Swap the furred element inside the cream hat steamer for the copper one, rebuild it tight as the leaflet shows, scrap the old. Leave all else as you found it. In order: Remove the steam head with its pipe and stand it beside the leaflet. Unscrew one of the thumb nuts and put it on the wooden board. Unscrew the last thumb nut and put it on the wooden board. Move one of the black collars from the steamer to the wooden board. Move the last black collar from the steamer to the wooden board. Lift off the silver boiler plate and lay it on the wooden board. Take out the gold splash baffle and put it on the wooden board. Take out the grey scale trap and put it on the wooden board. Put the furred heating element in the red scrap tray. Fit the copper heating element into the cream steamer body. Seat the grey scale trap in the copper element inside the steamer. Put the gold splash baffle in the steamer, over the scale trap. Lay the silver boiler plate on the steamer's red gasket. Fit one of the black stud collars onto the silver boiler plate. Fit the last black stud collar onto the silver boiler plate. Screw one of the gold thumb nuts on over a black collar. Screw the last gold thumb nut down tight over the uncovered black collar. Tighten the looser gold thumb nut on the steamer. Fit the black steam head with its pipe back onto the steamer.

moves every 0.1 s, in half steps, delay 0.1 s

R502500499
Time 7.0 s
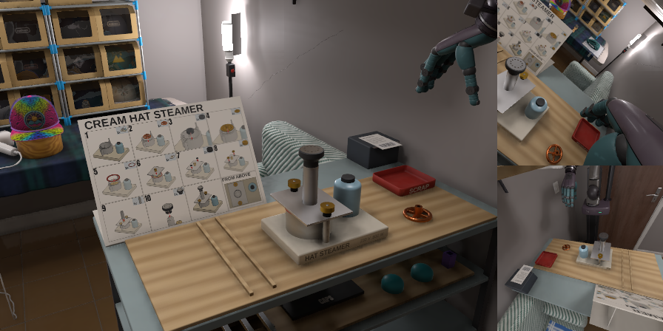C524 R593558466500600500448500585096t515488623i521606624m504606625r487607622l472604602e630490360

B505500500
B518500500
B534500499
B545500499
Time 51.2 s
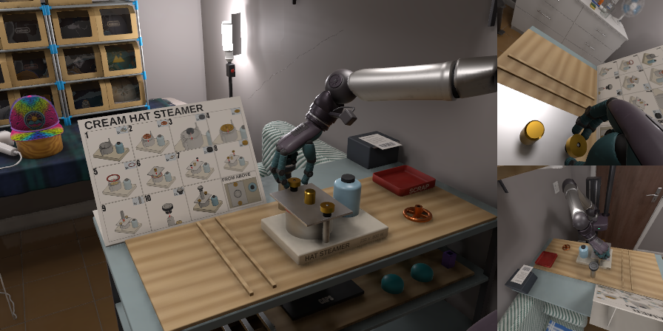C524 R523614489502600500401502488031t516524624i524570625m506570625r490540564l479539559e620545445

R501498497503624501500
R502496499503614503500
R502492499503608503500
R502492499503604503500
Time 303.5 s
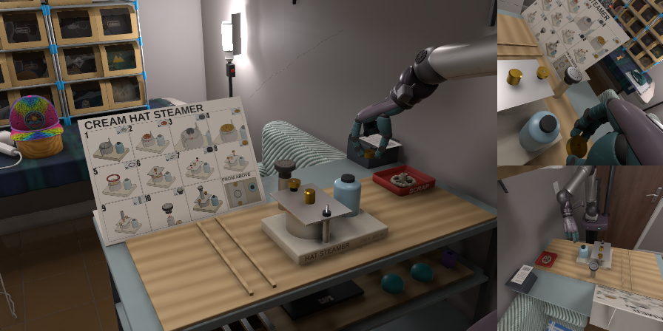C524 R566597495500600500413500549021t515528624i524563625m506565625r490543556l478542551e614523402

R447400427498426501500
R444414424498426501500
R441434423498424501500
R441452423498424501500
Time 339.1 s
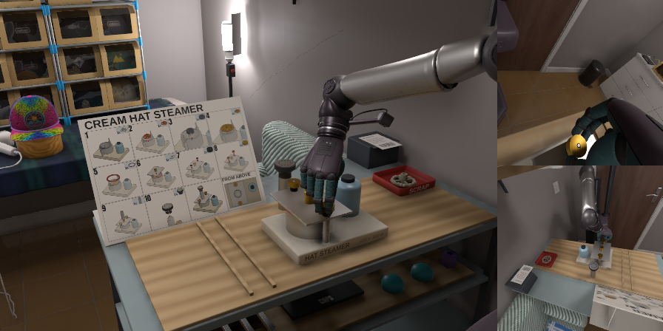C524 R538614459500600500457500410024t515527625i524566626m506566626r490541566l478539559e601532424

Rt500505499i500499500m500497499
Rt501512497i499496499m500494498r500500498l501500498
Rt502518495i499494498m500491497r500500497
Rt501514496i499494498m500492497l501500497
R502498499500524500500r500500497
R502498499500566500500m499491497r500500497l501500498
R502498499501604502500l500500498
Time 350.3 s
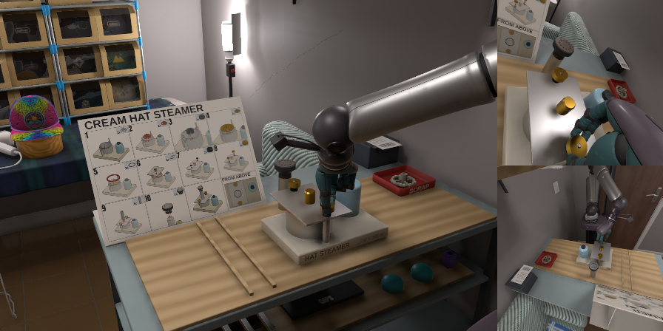C524 R537614459500600500529500596021t515529624i524564625m506566625r490542556l478541551e603523397

R504498500500566500500
R504498500500566500500
R504498500497566499500
R504498498497566499500
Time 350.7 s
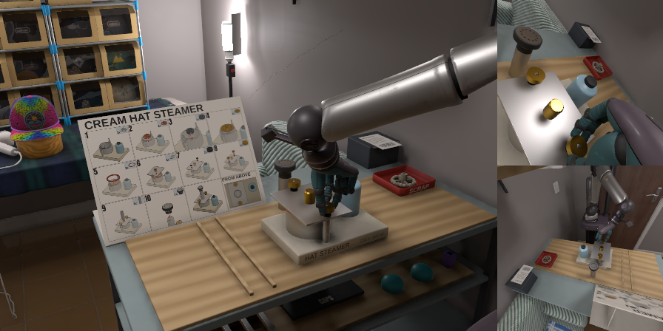C524 R537614459500600501562499578021t514529624i524563625m507566625r490542556l478541551e595526401

R504498498498566501500t505523492i498490497m499489496r500501499
R504498498500566500500
R504498498498564501500
R504498498498550501500
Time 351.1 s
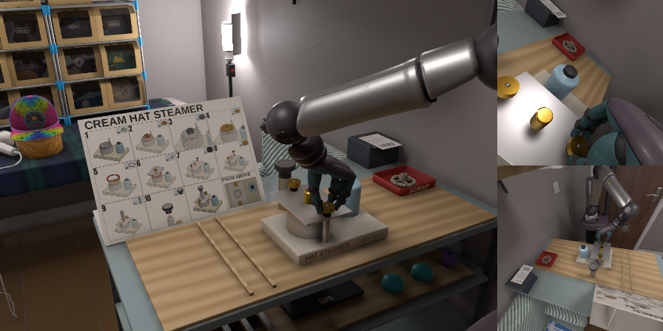C524 R537614459500600501587500549021t513529624i524563625m506566625r490543556l478541551e587529405

R503498497498530501500t507523492
hold
hold
hold
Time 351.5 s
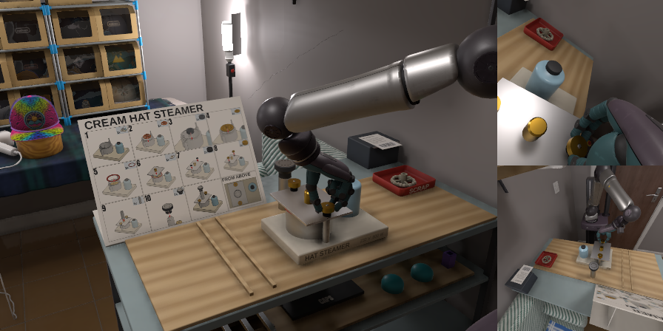C524 R537614460500600500596500529020t513529624i524563625m506566625r490543556l478541551e583532408

Rt504515496i499493498m500492497
Rt501504499i500498499m500498499
Rt500498500i500502500m500502500
Rt500497500i500504500m500504500
Rt500494500i499507500m500506500r500499501l500500501
Rt501494500i499507500r500498504l500500503
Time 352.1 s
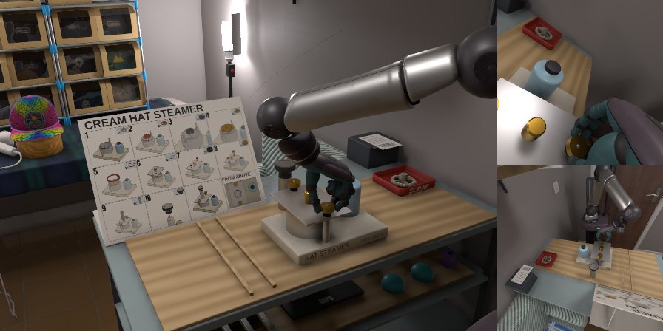C524 R537614459500600500596500528025t513527624i524566625m506568625r490543556l478541551e583532408

Rt502496500i499505500m500501500l500499503
Ri500501500r500499507l501498506
R503494501500498500500t501500500r500499505l501499503
R503480501500490500500r500500504l500500503
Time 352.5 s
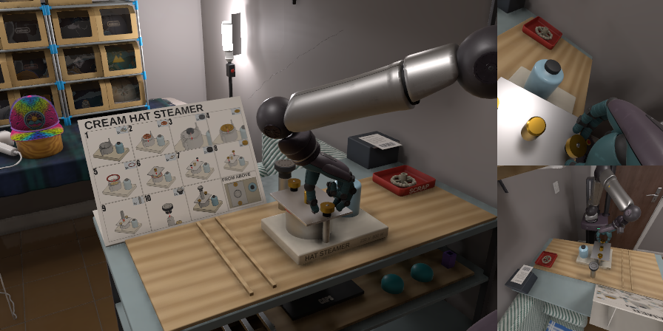C524 R537614459500600500596500528035t515522624i523572625m507572625r490541560l478540555e583532408

R504468498500478500500r500500502l500500502
R504468498500458500500r500500502
R504476498500440500500
R502486499500428500500
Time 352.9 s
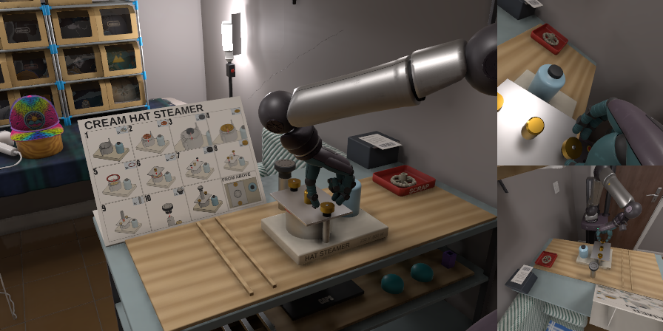C524 R537610459500600500592500539035t515522624i524571625m507571625r490541565l478540558e586530406

R502488499500424500500r500500501l501499501
R504490498501424502500
R504490500501426502500
R504492498501426502500
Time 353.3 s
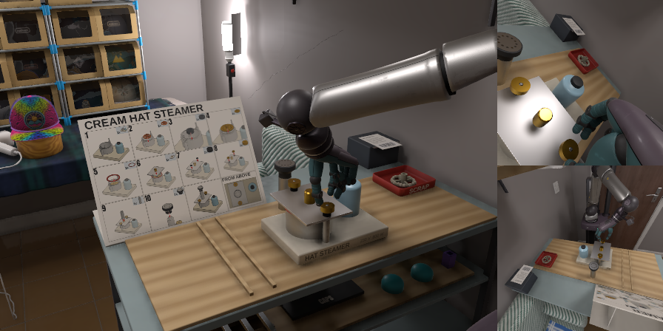C524 R537608459500600499567500574035t515522624i524571625m507571625r490540566l479539559e595526401

R502492499500424500500
R504494498500424500500
R504494498501424502500
R504496500501426502500
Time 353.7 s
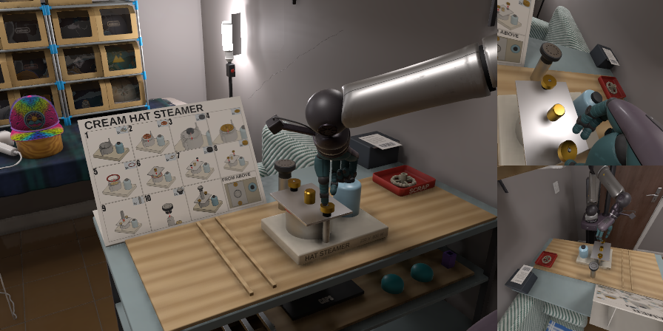C524 R537607459501600499528500596035t515522624i524571625m507571625r490540566l479539560e605523395

R504496500501426502500
R504496500501424502500
R504496498501424502500
R504498498501424502500
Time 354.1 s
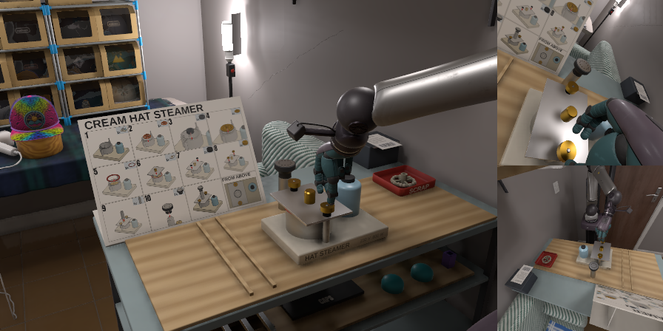C524 R537607459500600499484501599035t515522624i524571625m507571625r490540566l479539560e614522389

R503498501500426500500
R503500503500428500500
R503498501501430502500
R503500501501430502500
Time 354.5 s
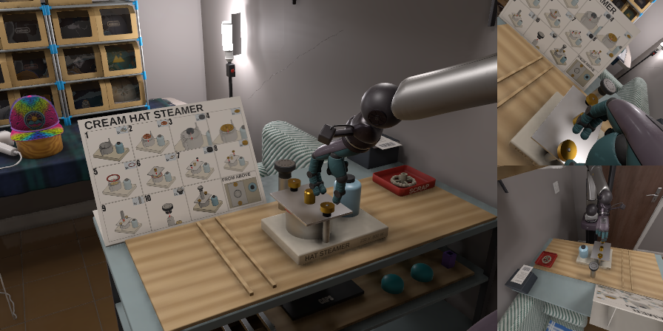C524 R537607459501600499443501582035t515522624i524571625m507571625r490540566l479539560e618522386

R503498501501430502500
R501500502501428502500
R503498501501426502500
R502500499501424502500
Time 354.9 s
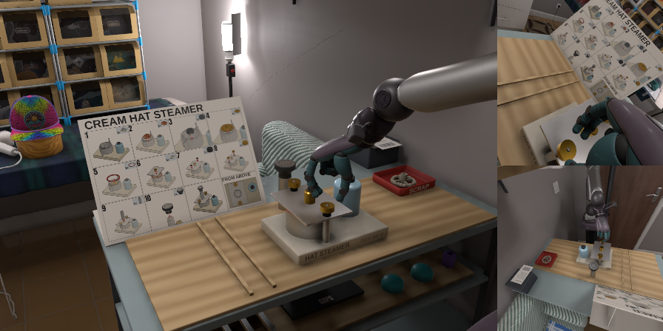C524 R537607459501600499415501552035t515522624i524571625m507571625r490540566l479539560e617522387

R503500501501424502500
R502502499501422502500
R502500499501422502500
R502500499499424503500
